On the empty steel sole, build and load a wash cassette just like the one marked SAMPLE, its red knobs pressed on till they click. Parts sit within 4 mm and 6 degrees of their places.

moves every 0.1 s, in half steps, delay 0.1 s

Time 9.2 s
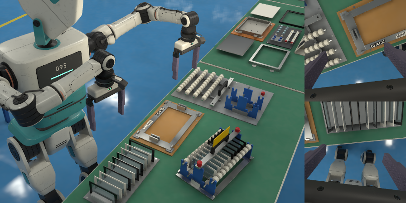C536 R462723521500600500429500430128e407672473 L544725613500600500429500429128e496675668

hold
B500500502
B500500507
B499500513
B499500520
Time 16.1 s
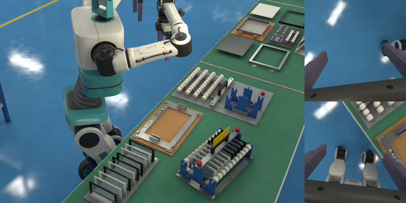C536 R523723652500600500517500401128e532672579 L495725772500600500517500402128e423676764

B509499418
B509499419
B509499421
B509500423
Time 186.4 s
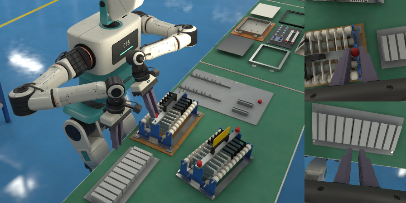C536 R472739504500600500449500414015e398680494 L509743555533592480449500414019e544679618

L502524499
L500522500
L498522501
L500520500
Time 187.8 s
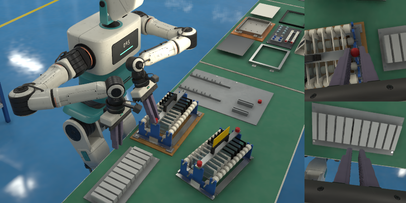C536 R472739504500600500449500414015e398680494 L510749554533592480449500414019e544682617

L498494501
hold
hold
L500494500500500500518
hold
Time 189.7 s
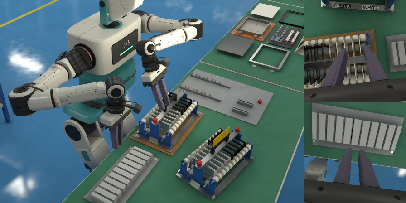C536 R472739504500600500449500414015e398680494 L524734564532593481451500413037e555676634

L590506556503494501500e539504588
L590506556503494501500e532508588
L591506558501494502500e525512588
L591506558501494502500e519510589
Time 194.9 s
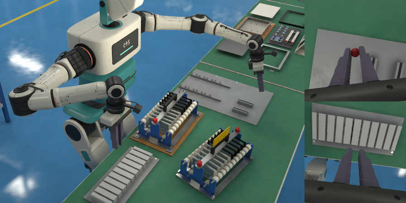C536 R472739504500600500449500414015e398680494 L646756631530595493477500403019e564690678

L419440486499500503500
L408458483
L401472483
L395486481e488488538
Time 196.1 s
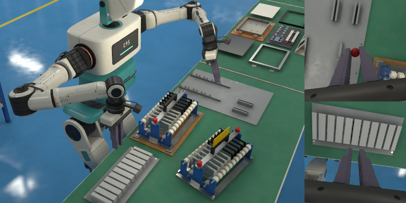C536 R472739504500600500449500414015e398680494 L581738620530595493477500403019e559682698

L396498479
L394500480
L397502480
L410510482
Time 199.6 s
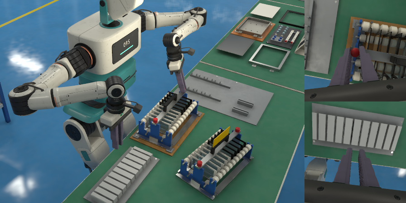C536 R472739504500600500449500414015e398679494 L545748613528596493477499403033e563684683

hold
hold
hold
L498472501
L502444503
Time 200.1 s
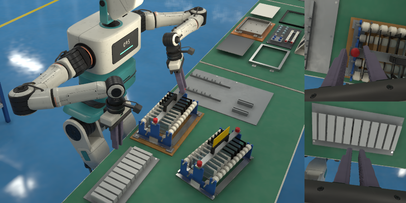C536 R472739504500600500449500414015e398679494 L545748613528596493477500403037e563683682

L512430516
L523432535
L538446556
L550464575502498499500
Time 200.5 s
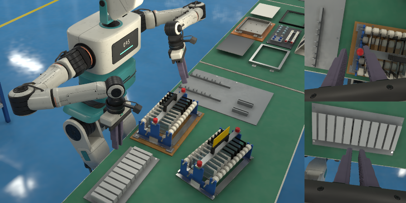C536 R472739504500600500449500414015e398679494 L547734617528596493477499403037e562678688

L556476585
L558480584
L554482577
L547484567
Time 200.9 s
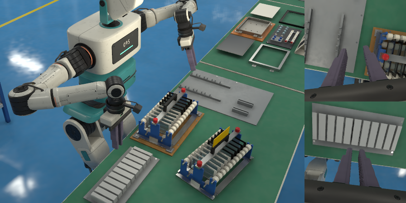C536 R472739504500600500449500414015e398679494 L561727636529596493478500403037e549680716

L532490546
L517494525
L508498509
L502500503
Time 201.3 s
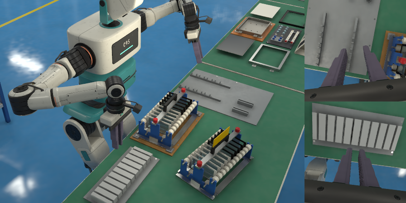C536 R472739504500600500449500414015e398679494 L567725645529596493478500402037e544682722

L501500502500500500500
L500500500
hold
hold
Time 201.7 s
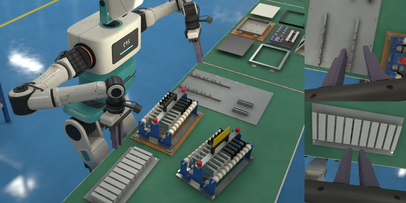C536 R472739504500600500449500414015e398679494 L567725645529596493478500402037e544682722

hold
hold
hold
hold
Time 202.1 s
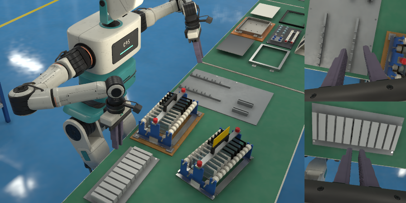C536 R472739504500600500449500414015e398679494 L567725645529596493478500402037e544682722

hold
hold
hold
hold
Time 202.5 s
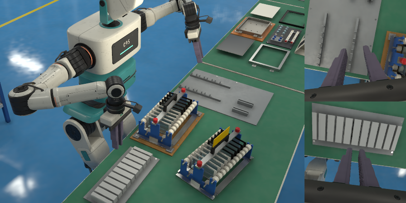C536 R472739504500600500449500414015e398679494 L567725645529596493478500403037e544682722

done
